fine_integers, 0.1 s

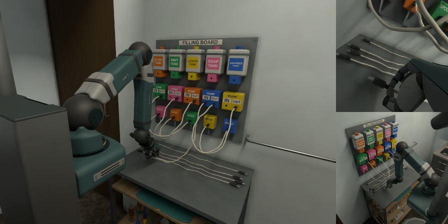R 485 66 50, 7 27 -96, 96 -27 -1, 0, tips 18 35 106, 20 51 108, 6 45 63. Base. Camera -251 -489 591, 82 50 -28, 53 -85 3
48512,6569,5037,-23492,-17753,-3327,0,1833,3522,10623,1957,5103,10812,643,4512,6269,0,0,0

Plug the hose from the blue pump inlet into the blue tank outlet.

46028,6220,8957,-23657,-16375,-2668,30,1926,5096,9735,2211,3600,9725,640,4463,6303,0,0,1
